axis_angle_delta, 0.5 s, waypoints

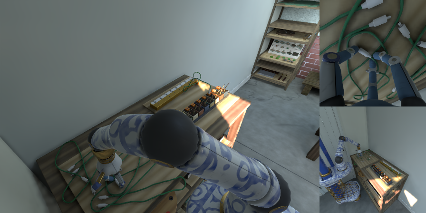R 500 214 873, 5 -1 -100, 100 1 5, 29, tips 0 -46 147, 9 5 147, -10 5 147. Base. Camera 95 332 1537, 56 -54 -63, -72 -70 -3

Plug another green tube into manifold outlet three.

position: 0.0 0.0 0.7; rotation: -0.03 -1.00 -0.08 0.2; gripper: 4.4; thumb: 0.0 2.1 -0.2; index: 1.9 1.2 -0.1; middle: -1.9 1.1 -0.1
base: 0.0 0.0 0.0
